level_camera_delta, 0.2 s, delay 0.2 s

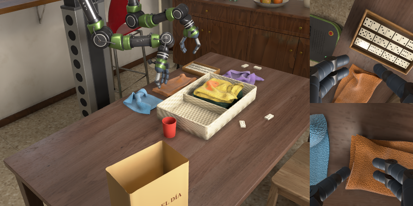R 4 810 1575, -1 100 7, 47 -6 88, 36, tips 0 -27 145, 12 26 147, -12 26 146. L 176 722 1817, -6 100 5, 93 7 -36, 39, tips 0 28 146, 12 -28 146, -12 -27 147. Base. Camera 864, -2 51 86, 100 4 0

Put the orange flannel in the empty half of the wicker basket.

R505511493497526496501t500500500i500499500m500500500 L511490513495491493499t500501500i500500500m500500500 B500500500
